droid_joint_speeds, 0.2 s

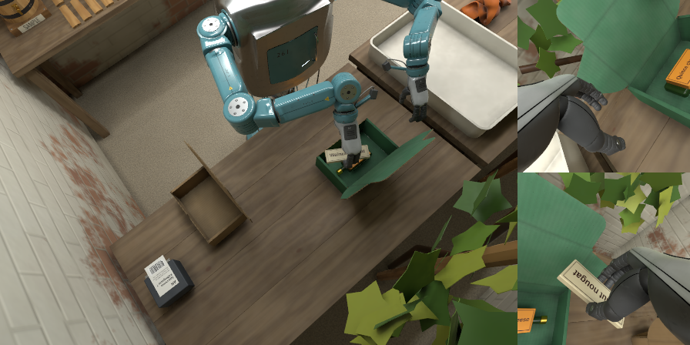R joints 97 14 -79 89 52 -102 88, 568 -55 1040, -2 0 -100, 93 -36 -2, 37, tips 15 19 124, 22 71 126, 4 71 125. L joints 56 56 -48 120 48 -79 44, 503 247 948, -2 0 -100, -99 14 2, 63, tips 15 -8 125, 21 -86 125, 4 -86 125. Torso joints 290. Base. Camera 837 -388 1927, -37 7 -93, 46 88 -11

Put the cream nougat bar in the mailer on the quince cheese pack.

[-0.08, -0.02, -0.04, 0.04, -0.06, 0.10, -0.04, 0.77, 0.000, 0.000, 0.000, 0.000, 0.000, 0.000, 0.000, 0.000, 0.000, 0.00, 0.01, 0.00, 0.00, 0.00, 0.01, 0.00, 0.34, 0.000, 0.000, 0.000, 0.000, 0.000, 0.000, 0.000, 0.000, 0.000, 0.000, 0.000, 0.002, 0.00]
